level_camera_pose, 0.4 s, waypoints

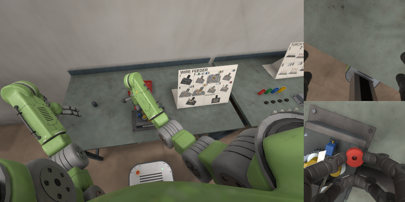R -88 704 397, 1 100 -1, -47 1 88, 19, tips 18 -17 146, 18 18 145, -18 4 145, -18 -5 145. L -472 606 254, 0 100 0, 80 0 61, 126, tips 18 74 147, 18 -74 147, -18 -74 147, -18 74 147. Base. Head -8 58. Camera 830, 0 85 53, 100 0 0
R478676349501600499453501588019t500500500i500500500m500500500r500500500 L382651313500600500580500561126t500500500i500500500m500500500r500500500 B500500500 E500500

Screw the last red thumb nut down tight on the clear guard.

R478676349500600499460501592004t501534480i500453468m500457463r500542464 L382652313 E499499
